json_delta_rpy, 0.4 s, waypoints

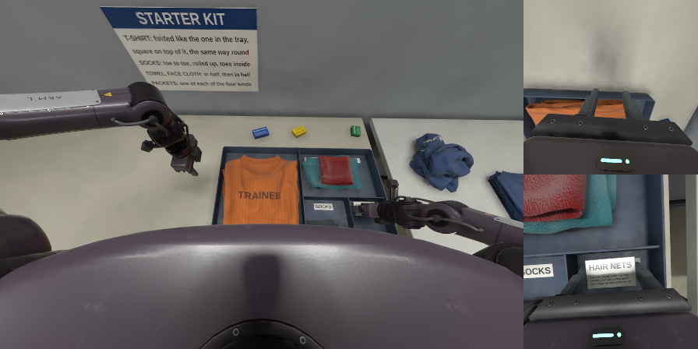R 308 -404 25, 34 0 -94, -1 -100 0, 84. L 425 235 150, 8 1 -100, 100 -3 8, 44. Base. Head 0 63. Camera 117 -1 693, 45 0 -89, 0 -100 0

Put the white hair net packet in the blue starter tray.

{"right": {"position": {"x": -0.1, "y": 0.4, "z": 0.1}, "grip": 0.87}, "left": {"position": {"x": 0.2, "y": 0.2, "z": -0.2}}, "head": {"pan": 0.1, "tilt": 0.0}}
